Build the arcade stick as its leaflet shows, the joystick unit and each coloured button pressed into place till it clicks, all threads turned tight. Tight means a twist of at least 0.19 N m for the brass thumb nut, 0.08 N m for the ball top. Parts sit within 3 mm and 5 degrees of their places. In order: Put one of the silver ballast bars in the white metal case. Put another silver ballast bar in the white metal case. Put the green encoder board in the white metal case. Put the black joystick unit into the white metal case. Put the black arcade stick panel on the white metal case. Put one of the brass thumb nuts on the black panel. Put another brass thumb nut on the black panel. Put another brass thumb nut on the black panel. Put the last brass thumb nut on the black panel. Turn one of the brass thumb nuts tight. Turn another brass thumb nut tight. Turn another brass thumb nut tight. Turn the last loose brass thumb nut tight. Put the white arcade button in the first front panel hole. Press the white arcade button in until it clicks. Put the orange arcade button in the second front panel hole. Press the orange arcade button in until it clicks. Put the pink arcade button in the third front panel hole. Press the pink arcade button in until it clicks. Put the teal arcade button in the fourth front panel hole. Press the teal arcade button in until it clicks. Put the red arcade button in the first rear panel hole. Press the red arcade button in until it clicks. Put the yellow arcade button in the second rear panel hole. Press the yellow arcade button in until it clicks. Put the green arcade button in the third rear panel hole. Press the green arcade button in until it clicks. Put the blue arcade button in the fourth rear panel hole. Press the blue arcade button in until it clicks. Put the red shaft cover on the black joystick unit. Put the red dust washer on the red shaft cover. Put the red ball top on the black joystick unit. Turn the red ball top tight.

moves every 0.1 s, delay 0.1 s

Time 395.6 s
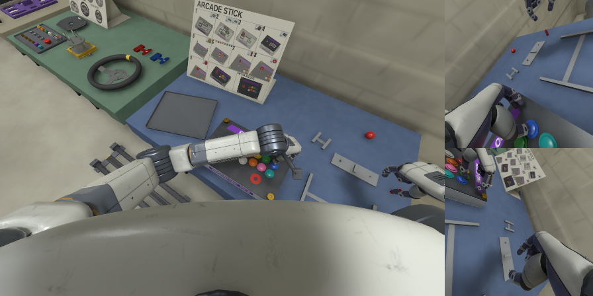C562 R625623281517598509486494599021t515521624i515573625m506543574r490540566l479539560e589603184 L553642311500600500411500455038t515480625i524427626m506427625r490460566l479461560e451612294 E497562

R498496474496527514500e478514500
R498503480497521510500e478518505
R499510489498512506500e483512504
R499509495499505503500
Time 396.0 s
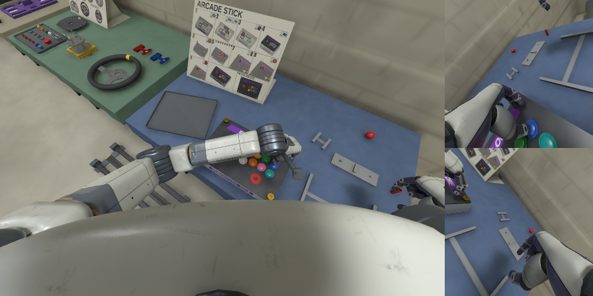C562 R623622272502600501520499598021t515521624i515573625m506543574r490540566l479539560e581608184 L553642311500600500411500455038t515480625i524427626m506427625r490460566l479461560e451612294 E497562

hold
R500501500
hold
hold
L500506499e498499502
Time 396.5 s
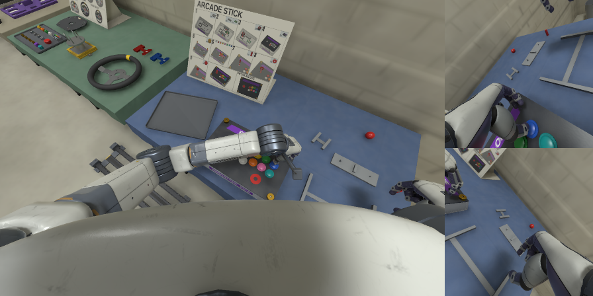C562 R623624271500600500523500597021t515521624i515573625m506543574r490540566l479539560e580609184 L553642311500600500411500455038t515480625i524427626m506427625r490460566l479461560e451612294 E497562

L500511499e497498503
L500513499e496497504
L500512499e497497503
L499512500
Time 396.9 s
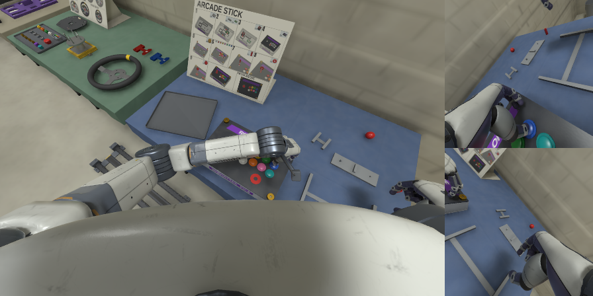C562 R623624271500600500523500597021t515521624i515573625m506543574r490540566l479539560e580609184 L554644311501600500411501455038t514480624i524427626m506427625r490460566l479461560e450610296 E497562

hold
hold
Lt502499501
Rt500496501i501505501m500500504 Lt503499501
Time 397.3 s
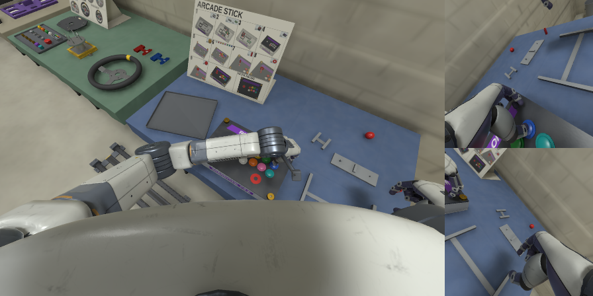C562 R623624271500600500523500597021t515521624i515573625m506543574r490540566l479539560e580609185 L554645311500600500411500455038t514480624i524427626m506427625r490460566l479461560e451610296 E497562

Rt500486502i502514502m499504521
Rt500475501i505524501m498525543
Rt501472498i506524499m499549544
Rt501480497i506517498m501558529 Lt503499500
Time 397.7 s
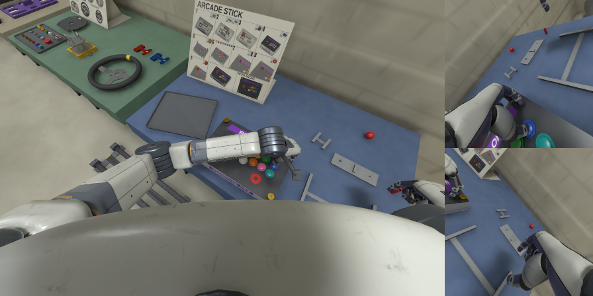C562 R623624271500600500523500597056t514503626i518592627m504555608r490540566l479539560e580609185 L554644311500600500411499455038t514480624i524427626m506427625r490460566l479461560e451610296 E497562

Ri504510497m502537508 Lt504499500
Rt500496499m501519501
Ri501503499
R502501501t500505501i501496500m500493500 L499509500
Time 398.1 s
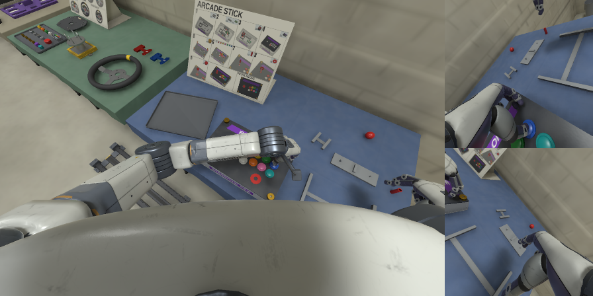C562 R623624271500600500523500597096t515488623i523603625m506602625r490540566l479539560e580609185 L554645311500600500411499455038t514480624i524427626m506427625r490460566l479461560e451610296 E497562

R509505503t500511501i501490500m500489499 L499500500e496495506
R517509506500498500500t500514501m500489500 L498488501t504499501e494483516
R529515510500497500500t500513500i500494499m500488500 L490473507e487475522
R538520512500495500500t500512500i500492499m500488500 L479464516500499499500t499500500e479476520
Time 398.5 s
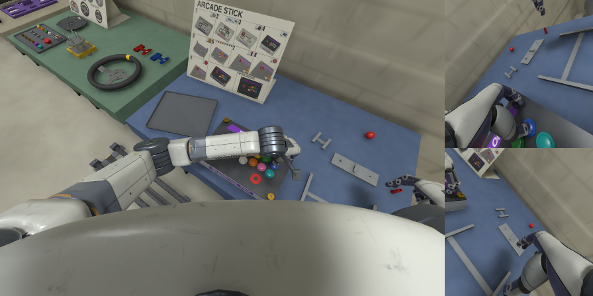C562 R628626272500600500521500598077t515500624i524592626m506594625r490540566l479539560e584609186 L553641311500600500411500455037t518479625i524427626m506427625r490460566l479461560e448604301 E497562

R542523513500495500500t500512500i500489500m500488500 L466472525500498500500t497501500e468484514
R544524514500494500500t500513500i500489500m500488500 L457484531500497500500e461489508
R545524515500494499500t500511500i500488500m500488500 L453492534500497500500
R544524514500495499500t500510500i500488500m500488500 L453493534500497500500
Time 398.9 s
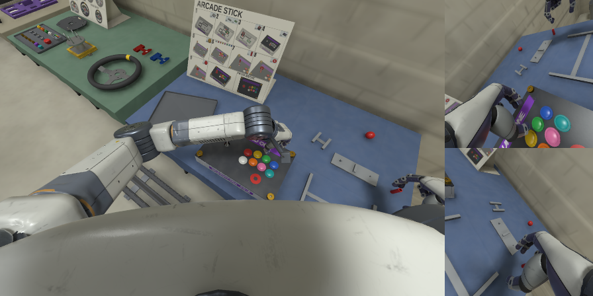C562 R645636278499600500514500599049t515515624i524581626m506578625r490540566l479539560e596609195 L538631322500600500412500452038t515480625i524427626m506427625r490460566l479461560e433598305 E497562

R543524513500495499500t500508500i500489500m500495500 L453493534500497500500
R540524512500495499500t500502500i500494500m500496500 L452493534
R528522509500497499500t500503500 L453493534500498500500
R514520505t500502499i500497499m500497499l500500499 L453492534500497501500
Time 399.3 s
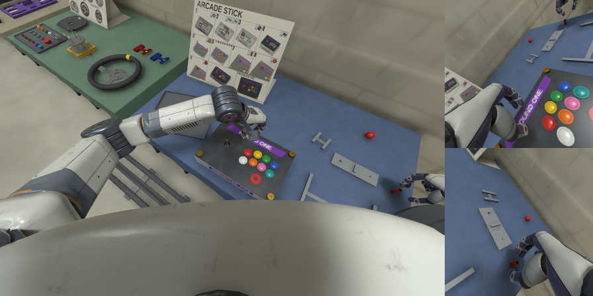C562 R660644283500600500507500600031t515523624i524569626m506570625r490540566l479539560e604608203 L522629334500600500414500449038t515480625i524427626m506427625r490460566l479461560e421596305 E497562

R504512501t500510498i499494499m500495499r500500498l501501498 L453492534499497500500
Rt500501500i500500499m501500500r499500500l501500500 L452492534499497500500
Ri500502501m500502501r500500501 L453493534500497500500
Rr500500501l500500501 L453493534500497500500e474485494
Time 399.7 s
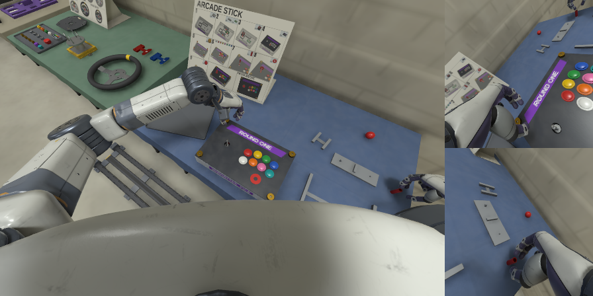C562 R664650284500600500506500600023t515528624i523566625m506566625r490540565l479539559e605609206 L500625349500600500416500445038t515480625i524427626m506427625r490460566l479461560e405589302 E497562

Rm500501500 L454493534500497500500
R500500500500499500500 L453493534500497501500
Ri500500499 L454493533500497500500
L456495531500497500500
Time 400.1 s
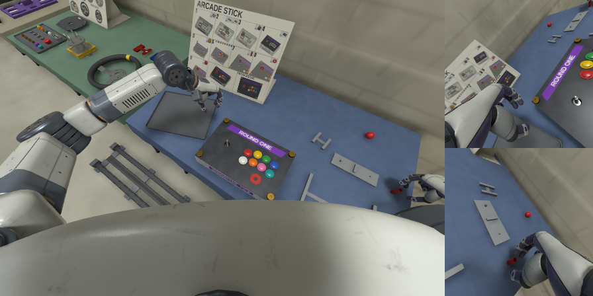C562 R664650284500600500506500600028t515525624i524568626m506568625r490540566l479539560e605608206 L481622363500600500419500442038t515480625i524427626m506427625r490460566l479461560e396584299 E497562

L467502523
L481510514
L492510506
hold
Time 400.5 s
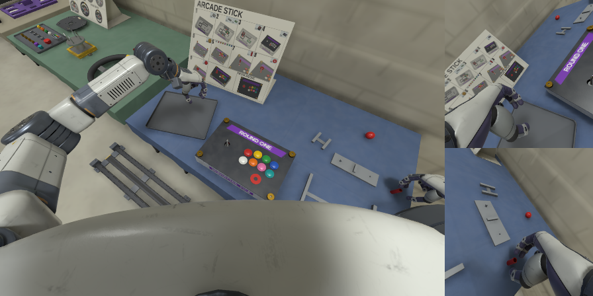C562 R664650284500600500505500600028t515525624i524568625m506568625r490540566l479539560e606608205 L469624371500600499420500440038t515480625i524427626m506427625r490460566l479461560e394584298 E497562

hold
hold
R502503505
R504507509
R504513508
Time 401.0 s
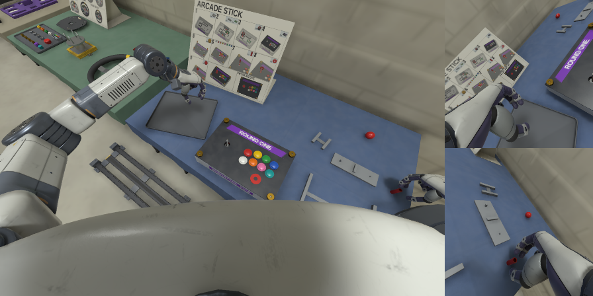C562 R664650285500600500505500600028t515525624i524568625m506568625r490540566l479539560e606609207 L469624371500600500420500440038t515480625i524427626m506427625r490460566l479461560e394584298 E497562

R502517504
R500518500
R499514500
R500508500
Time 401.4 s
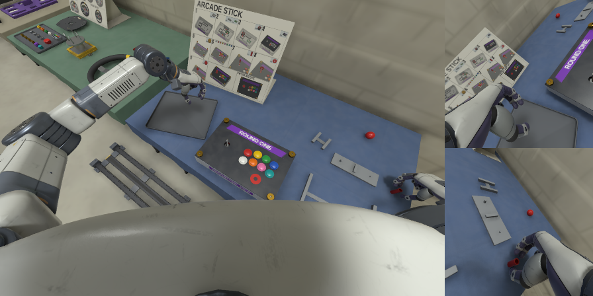C562 R665657286500600500505500600028t515525624i524568625m506568625r490540566l479539560e605610209 L469624371500600500420500440038t515480625i524427626m506427625r490460566l479461560e394584298 E497562

R500503500
hold
Rt500505500i500496500m500495500
hold
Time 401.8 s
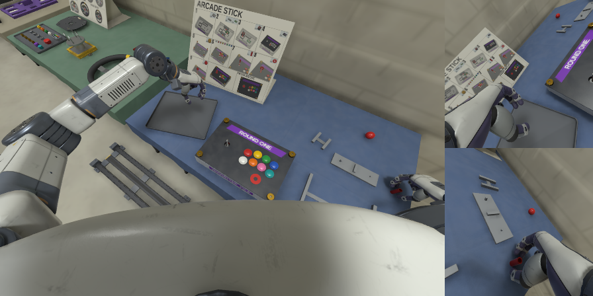C562 R665658287500600500505500600028t515525624i524568625m506568625r490540566l479539560e605611209 L469624371500600500420500440038t515480625i524427626m506427625r490460566l479461560e394584298 E497562

Rt500505500m500495500
Rt500504500i500496500m500495500
Rt500504500m500495500
Rt500504500i500496500m500495500
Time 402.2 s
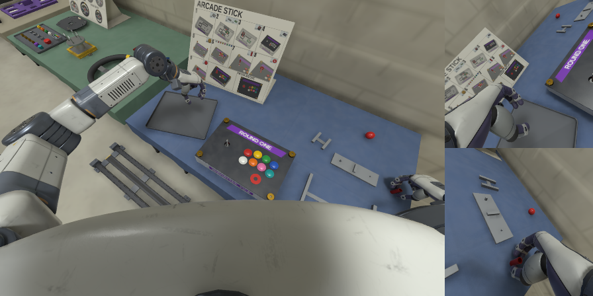C562 R665658287500600500505500600016t515531624i524563625m506561625r490540566l479539560e605611209 L469624371500600500420500440038t515480625i524427626m506427625r490460566l479461560e394584298 E497562

Rt500504500i500496500m500495500
Rt500504500i500496500m500495500
Rt500504500i500496500m500495500
Rt500501500i500499500m500499500
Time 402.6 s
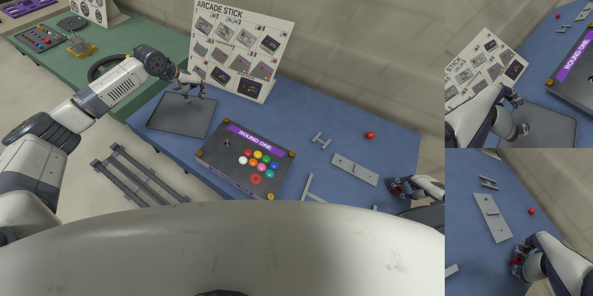C562 R665658286500600500505500600008t515535625i524559625m506556626r490540566l479539560e605611209 L469624371500600500420500440038t515480625i524427626m506427625r490460566l479461560e394584298 E497562

Rt500506498i499498499m500498498r500500499l500500499
Rt501512496i499496498m499496497r500500497l500500497
Rt501515495i499494498m499494497l501500497
Rr500500497
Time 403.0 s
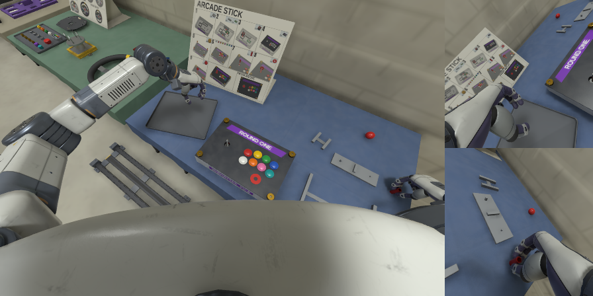C562 R665658286500600500505500600005t516537624i524559625m506555625r490540564l479539558e605611209 L469624371500600500420500440038t515480625i524427626m506427625r490460566l479461560e394584298 E497562

Ri499493498m500494498r500500497l501501497
Rt500507498m500498500
Rr500500497
Rm500499499r500500497l500500498
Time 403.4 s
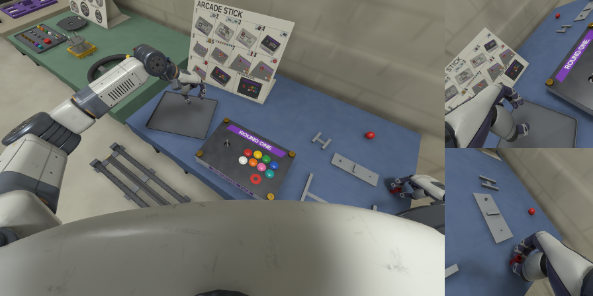C562 R665658287500600500505500600003t515538624i525559626m506552625r490540561l479540555e605611209 L469624371500600500420500440038t515480625i524427626m506427625r490460566l479461560e394584298 E497562

R500495500t501508497l500500498
R500484500
R495472503r500501498l500501498
R486463507
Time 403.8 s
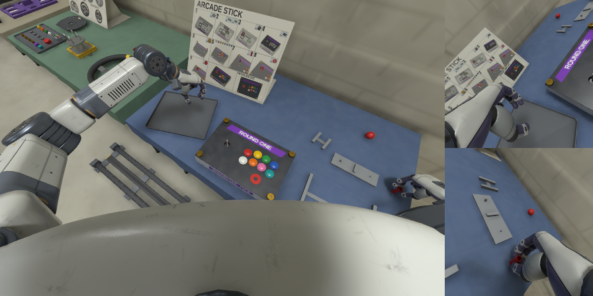C562 R665656286500600500505500600003t515538624i524559625m506553624r490540558l479540553e606610208 L469624371500600500420500440038t515480625i524427626m506427625r490460566l479461560e394584298 E497562

R472467513
R459479519r499501499l500501499
R450490523t501509497i498492497
R448494525t502510497i497491497r500502499
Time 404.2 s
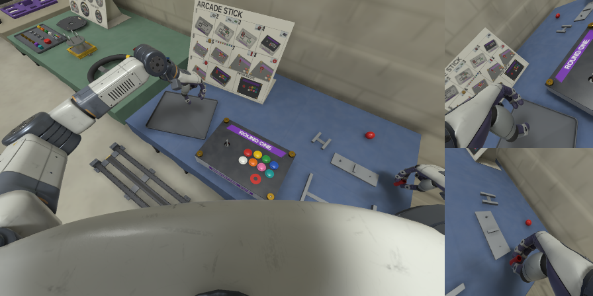C562 R652643292501600500505500600003t515538624i525559625m506552624r490541557l478542551e604610205 L469624371500600500420500440038t515480625i524427626m506427625r490460566l479461560e394584298 E497562

R448495525t502512496i497490496m500498499
R449495524
R449494524m500498500
R448494524
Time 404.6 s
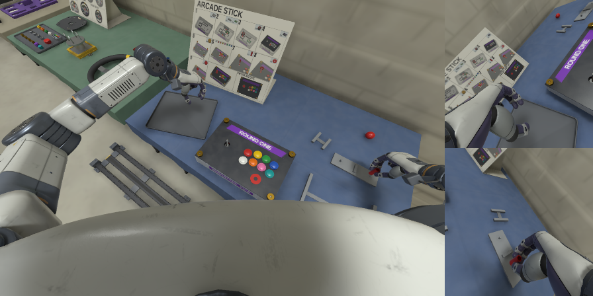C562 R631641302501600500505500600002t515538624i524559625m506552624r490543556l478542551e600614206 L469624371500600500420500440038t515480625i524427626m506427625r490460566l479461560e394584298 E497562

R448494524e491513514
R447494523e491514517
R447494522
R447494520
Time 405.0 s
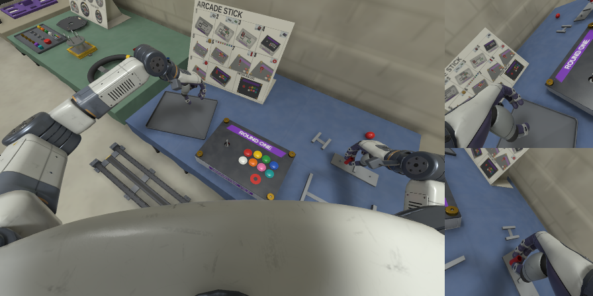C562 R610639312501600500505500600002t515538624i524559625m506552624r490543556l478542551e597619213 L469625371500600500420500440038t515480625i524427626m506427625r490460566l479461560e394584298 E497562

R446494518
R445494518500500501500
R446494517
R445494515
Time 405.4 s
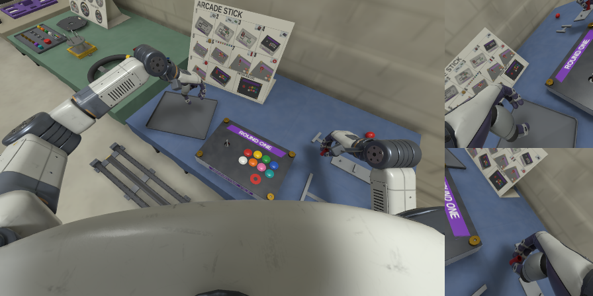C562 R590637318500600500506500600002t515538624i524559625m506552624r490543556l478542551e594623220 L469625371500600500420500440038t515480625i524427626m506427625r490460566l479461560e394584298 E497562

R444494513e480517531
R444494512
R445494512
R444494511
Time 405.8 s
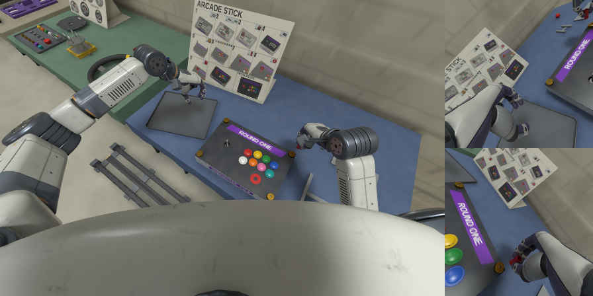C562 R565634324500600500506500600002t515538624i524559625m506552624r490543556l478542551e585630236 L469624371500600500420500440038t515480625i524427626m506427625r490460566l479461560e394584298 E497562

R443494509
R443494507i498489496m501500500
R443494506
R443494506e477501534
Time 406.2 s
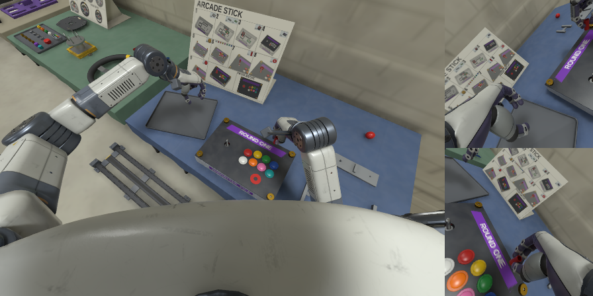C562 R542631328500600500506500600002t515538624i524559625m506552625r490543556l478542551e571634248 L469624371500600500420500440038t515480625i524427626m506427625r490460566l479461560e394584298 E497562

R443494506e491495542
R443494507e494492547
R445495506e479494539
R444495506e464496530
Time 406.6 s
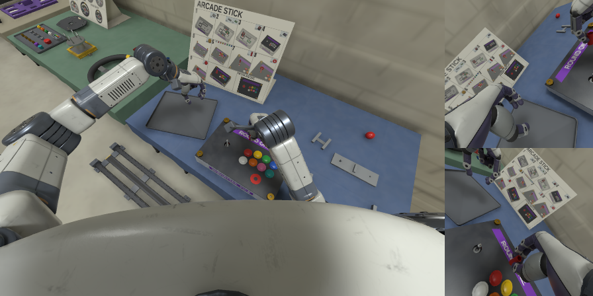C562 R519629330500600500506500600003t515538624i524559625m506552625r490543556l478542551e565632265 L469624371500600500420500440038t515480625i524427626m506427625r490460566l479461560e394584298 E497562

R454499504
R470507503
R486511501
R495508500t502509497i498490496m500501500
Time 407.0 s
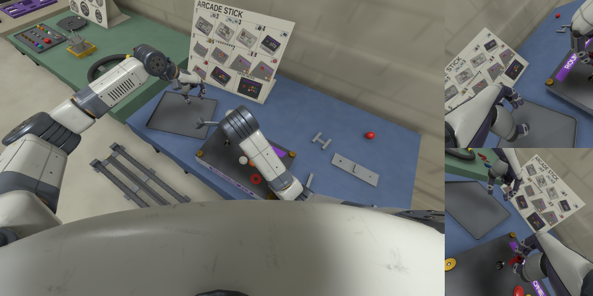C562 R503630332500600500506500600003t515538624i524559625m506552625r490543556l478542551e556632269 L469624371500600500420500440038t515480625i524427626m506427625r490460566l479461560e395584298 E497562

Rt502507498i498492497m500502501
R500500500i498491497
hold
hold
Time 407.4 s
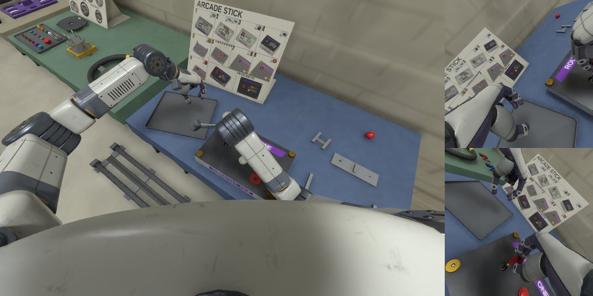C562 R502631332500600500506500600003t515538624i524560625m506553625r490543556l478542551e556632268 L469624371500600500420500440038t515480625i524427626m506427625r490460566l479461560e394584298 E497562

hold
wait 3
R499505500
R499511500
R499513500
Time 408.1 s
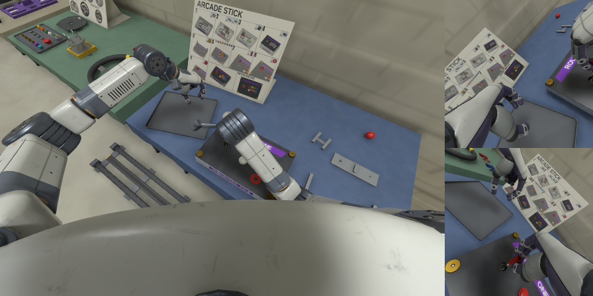C562 R502631332500600500506500600003t515538624i524560625m506553625r490543556l478542551e556632268 L469624371500600500420500440038t515480625i524427626m506427625r490460566l479461560e394584298 E497562

R500510500
R500506500
hold
hold
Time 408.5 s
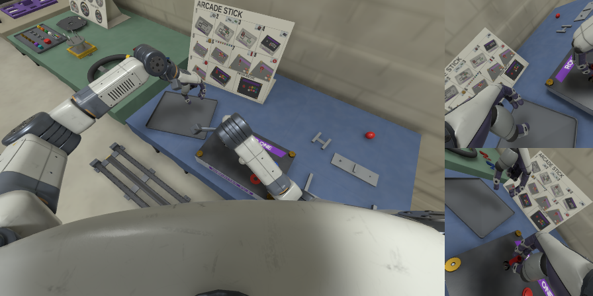C562 R502636332500600500506500600004t515538624i524559625m506553625r490543556l478542551e557633266 L469624371500600500420500440038t515480625i524427626m506427625r490460566l479461560e394584298 E497562

hold
R499501500
R499503500
R500505500
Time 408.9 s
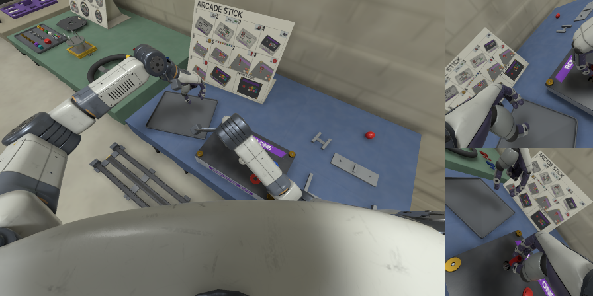C562 R502636332500600500506500600003t515538624i524559625m506553625r490543556l478542551e557633265 L469624371500600500420500440038t515480625i524427626m506427625r490460566l479461560e394584298 E497562

R500506500
R500500500
Rt501509497m500501500
hold
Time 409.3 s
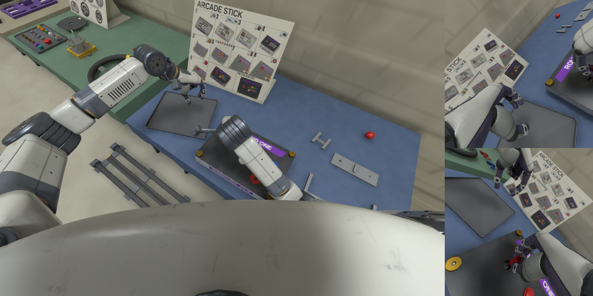C562 R502636332500600500506500600004t515537624i524559625m506553625r490543556l478542551e557633265 L469624371500600500420500440038t515480625i524427626m506427625r490460566l479461560e394584298 E497562

Ri498490496
Rt502509497
hold
Ri498491497
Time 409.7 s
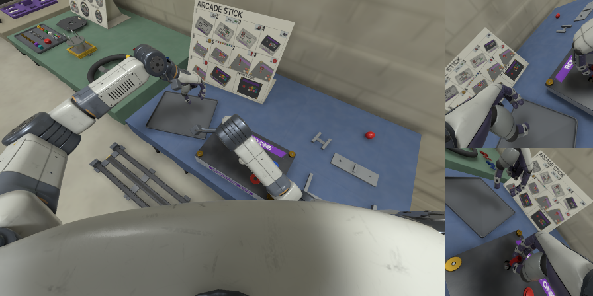C562 R502636332500600500506500600003t515538624i524559625m506553624r490543556l478542551e557633265 L469624371500600500420500440038t515480625i524427626m506427625r490460566l479461560e394584298 E497562

R500501500t502507498i498492498
R500502500i498492497
hold
Rt501508498i498491497
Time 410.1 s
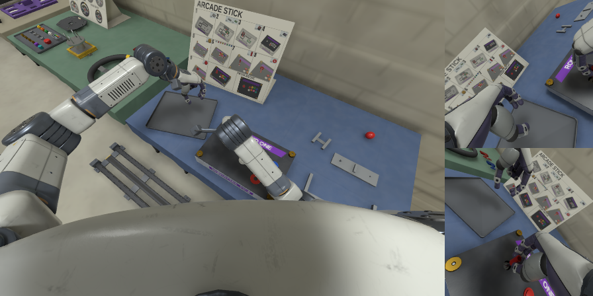C562 R502637332500600500506500600003t515537624i524559625m506553624r490543556l478542551e557633265 L469624371500600500420500440038t515480625i524427626m506427625r490460566l479461560e394584298 E497562

Rt502510497i498490497
Rt502511496m500500501
Rt502512496i498489496
Rt502511496
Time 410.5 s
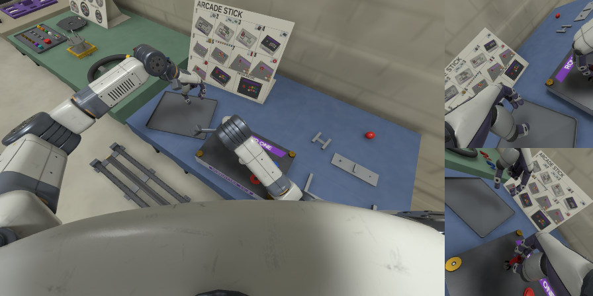C562 R502637332500600500506500600003t515538624i524559626m506553625r490543556l478542551e557633265 L469624371500600500420500440038t515480625i524427626m506427625r490460566l479461560e394584298 E497562

R501502501
R502501502
R501501502
hold
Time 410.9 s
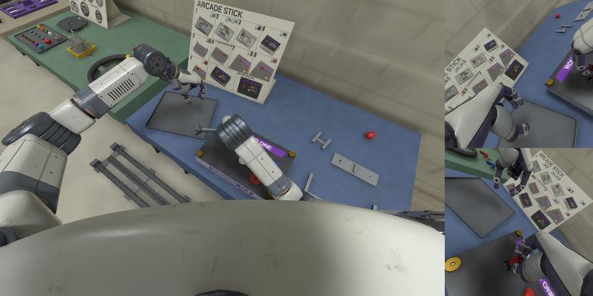C562 R502636332500600500505500600003t515538624i524559625m506553625r490543556l478542551e557633265 L469624371500600500420500440038t515480625i524427626m506427625r490460566l479461560e394584298 E497562

R499501501
R498501501
R498501500
hold
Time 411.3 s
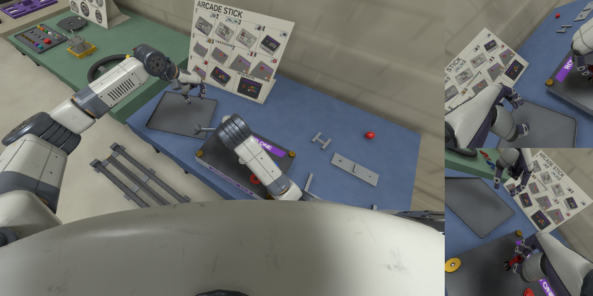C562 R502636332500600500506500600003t515538624i524559625m506553625r490543556l478542551e557633266 L469624371500600500420500440038t515480625i524427626m506427625r490460566l479461560e394584298 E497562

R498501499
R498501498
hold
R499501498500500500500
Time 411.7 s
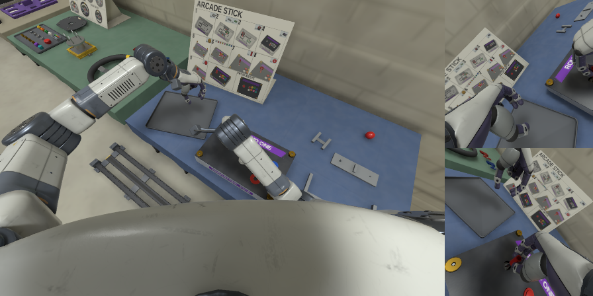C562 R502636332500600500506500600003t515538624i524559625m506553625r490543556l478542551e557633265 L469624371500600500420500440038t515480625i524427626m506427625r490460566l479461560e394584298 E497562

R500501498
hold
R501501499
R502501500
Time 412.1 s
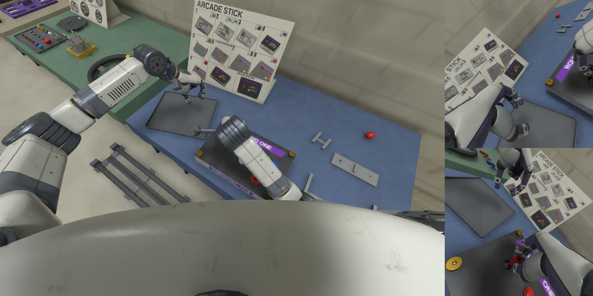C562 R502637331500600500506500600003t515538624i524559625m506553625r490543556l478542551e557633265 L469624371500600500420500440038t515480625i524427626m506427625r490460566l479461560e394584298 E497562

R502501500
R502501501
hold
R501501502
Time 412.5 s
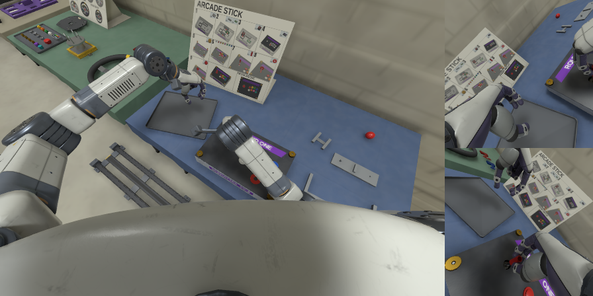C562 R502636331500600500506500600003t515538624i524559625m506553625r490543556l478542551e558633265 L469624371500600500420500440038t515480625i524427626m506427625r490460566l479461560e394584298 E497562

hold
R500501502
R499502501
R499503500
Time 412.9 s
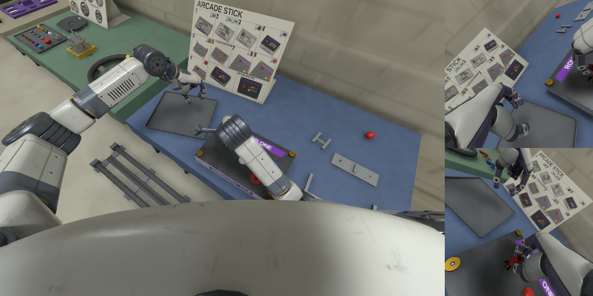C562 R502637332500600500506500600003t515538624i524559625m506553625r490543556l478542551e557633265 L469624371500600500420500440038t515480625i524427626m506427625r490460566l479461560e394584298 E497562

hold
R500502500
hold
hold
hold
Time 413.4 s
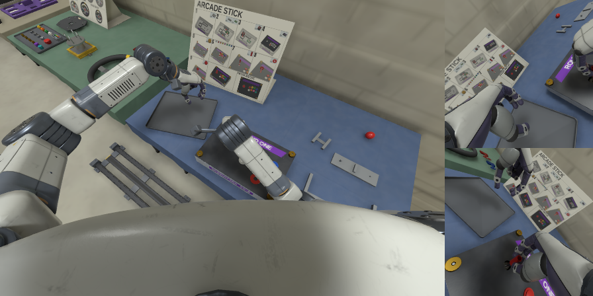C562 R502637332500600500506500600003t515538624i524559625m506553625r490543556l478542551e557633265 L469624371500600500420500440038t515480625i524427626m506427625r490460566l479461560e394584298 E497562

R501501501
hold
R500501501
hold
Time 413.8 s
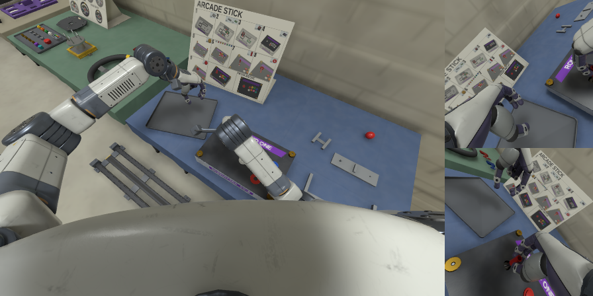C562 R502637332500600500506500600003t515538624i524559625m506553625r490543556l478542551e557633265 L469624371500600500420500440038t515480625i524427626m506427625r490460566l479461560e394584298 E497562

R499501500
hold
R499501500
R500501499
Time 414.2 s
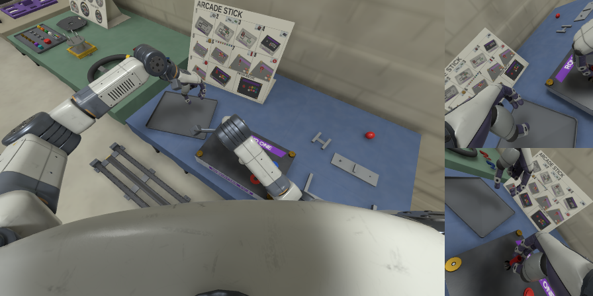C562 R502637332500600500506500600003t515538624i524559625m506553625r490543556l478542551e557633265 L469624371500600500420500440038t515480625i524427626m506427625r490460566l479461560e394584298 E497562

hold
R501501499
R501501500
hold
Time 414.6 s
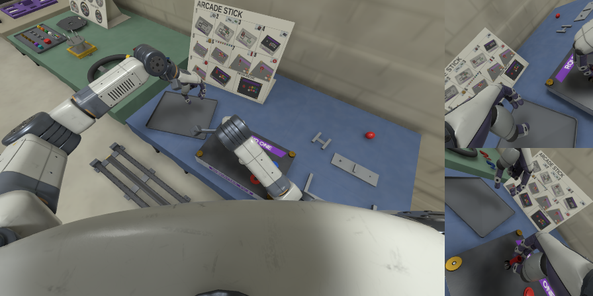C562 R502637331500600500506500600003t515538624i524559625m506553625r490543556l478542551e557633265 L469624371500600500420500440038t515480625i524427626m506427625r490460566l479461560e394584298 E497562

R501501501
R501501502
hold
R500502501
